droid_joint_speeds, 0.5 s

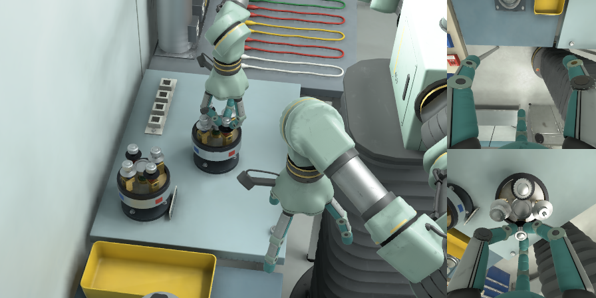R joints 98 21 -100 104 -114 97 40, 464 -54 152, 0 0 -100, -98 -21 0, 16, tips 0 -16 146, 14 4 145, -13 13 146. L joints 125 78 -93 119 -129 149 -80, 329 412 329, 0 0 -100, 45 -89 0, 142, tips 0 82 147, 71 -41 147, -71 -41 147. Torso joints 385. Base. Camera 429 1178 1266, 2 -71 -70, -100 -5 2

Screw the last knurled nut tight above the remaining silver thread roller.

[0.03, 0.01, 0.01, 0.01, 0.02, 0.02, -0.01, 0.83, -0.002, -0.051, 0.027, 0.070, -0.004, 0.032, -0.045, 0.073, 0.045, 0.00, 0.00, 0.00, 0.00, 0.00, 0.00, 0.01, 0.00, 0.000, 0.000, 0.000, 0.000, 0.000, 0.000, 0.000, 0.000, 0.000, 0.000, 0.000, 0.000, 0.000]
